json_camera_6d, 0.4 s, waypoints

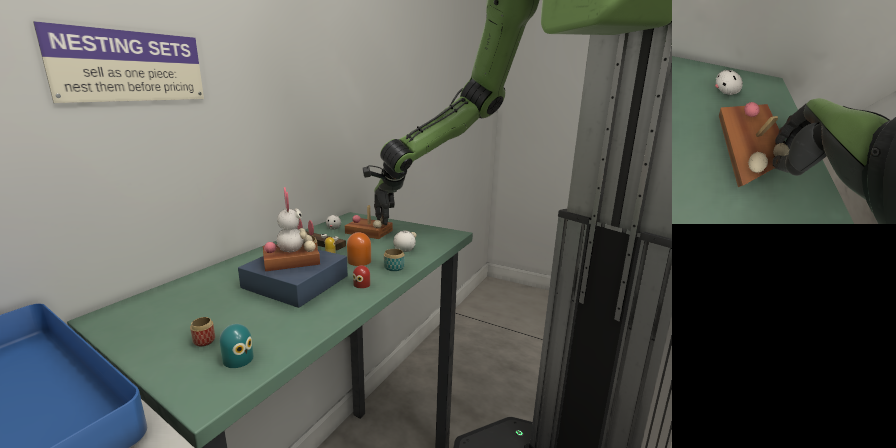R 141 -17 1162, 5 96 28, -11 -27 95, 18, tips 15 29 124, 24 62 126, 6 63 125, -10 43 56. Base. Camera 376, -5 -95 -29
{"arm": {"position": [0.141, -0.017, 1.162], "rotation": [-0.992, 0.083, -0.092, -0.112, -0.275, 0.955], "gripper": 0.018, "thumb": [0.015, 0.029, 0.124], "index": [0.024, 0.062, 0.126], "middle": [0.006, 0.063, 0.125], "ring": [-0.010, 0.043, 0.056]}, "base": [0.000, 0.000, 0.000]}

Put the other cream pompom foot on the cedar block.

{"arm": {"position": [0.141, -0.016, 1.163], "rotation": [-0.992, 0.083, -0.093, -0.112, -0.277, 0.954], "gripper": 0.027, "thumb": [0.015, 0.024, 0.125], "index": [0.024, 0.067, 0.126], "middle": [0.006, 0.069, 0.125], "ring": [-0.010, 0.042, 0.056]}, "base": [0.000, 0.000, 0.000]}
